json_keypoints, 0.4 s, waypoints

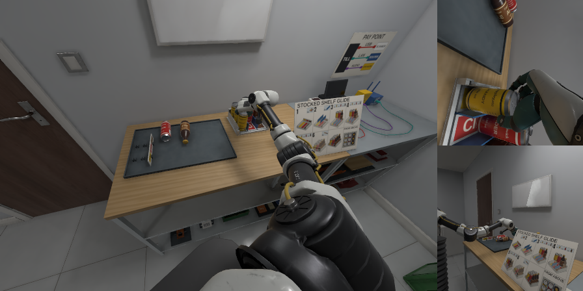R 545 -662 129, 35 -49 -80, 83 56 1, 34, tips 16 13 125, 17 79 126, 6 45 63, -10 43 56, -22 42 51. Base. Head -40 43. Camera 70 -60 602, 54 -47 -70, -64 -77 2
{"arm": {"points": [503.2, -602.8, 224.5, 522.9, -677.2, 128.5, 567.5, -646.7, 129.3], "thumb": [16.1, 13.2, 124.5], "index": [16.8, 79.1, 125.6], "middle": [6.3, 45.3, 63.1], "ring": [-9.9, 43.0, 56.3], "little": [-22.0, 41.7, 50.9]}, "base": [0.0, 0.0, 0.000], "head": [-0.698, 0.749]}

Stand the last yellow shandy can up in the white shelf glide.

{"arm": {"points": [504.2, -602.9, 221.7, 530.0, -673.1, 125.8, 562.4, -651.0, 126.4], "thumb": [18.1, 43.9, 117.6], "index": [18.8, 48.9, 118.3], "middle": [6.3, 44.9, 63.4], "ring": [-10.1, 42.3, 56.1], "little": [-21.6, 41.8, 50.9]}, "base": [-0.1, 0.0, 0.000], "head": [-0.696, 0.749]}
